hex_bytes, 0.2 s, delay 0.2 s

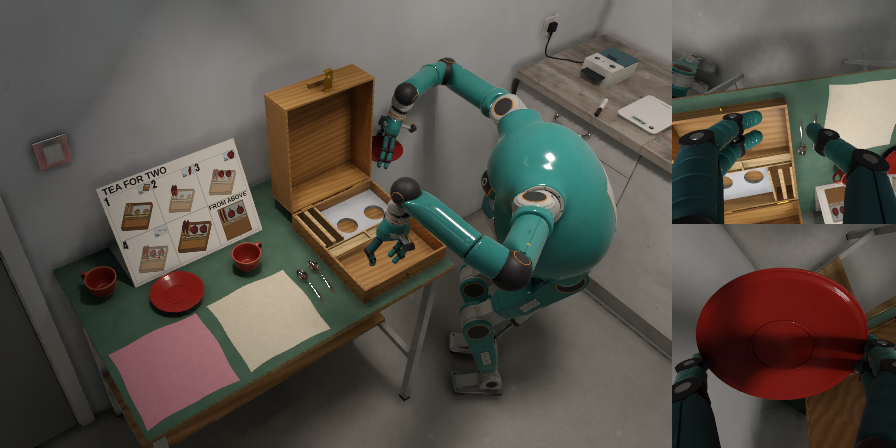R 221 1362 1747, -25 97 -2, 5 0 -100, 126, tips 0 -83 141, 12 81 142, -12 79 143. L 185 1232 1128, -12 99 0, -89 -11 -44, 45, tips 0 31 146, 12 -30 147, -12 -30 147. Base. Camera 1446, 4 70 71, 100 -5 0

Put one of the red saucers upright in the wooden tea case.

800800800800800800000800800800800800800800800800800800800800800800A538008008008008008008008008007348E27A5
